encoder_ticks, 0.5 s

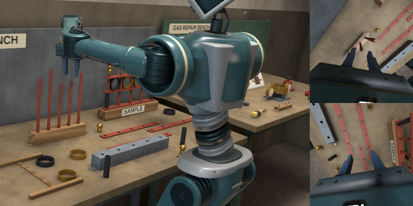R joints 85 59 -87 99 -87 78 -48, 486 -269 227, 8 20 -98, 100 -5 7, 52. L joints 91 14 -83 51 -89 85 -23, 629 90 281, 11 -17 -98, -86 -50 0, 36. Torso joints 435. Base. Camera -726 1133 700, 62 -73 -29, -73 -67 12
3012,2722,1062,3172,1057,2940,1496,52,3080,2212,1099,2628,1031,3014,1782,36,435,0,0,2048

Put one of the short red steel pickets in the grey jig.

2927,2828,1062,3086,1052,2828,1655,52,3080,2212,1099,2628,1031,3014,1782,36,435,0,0,2048
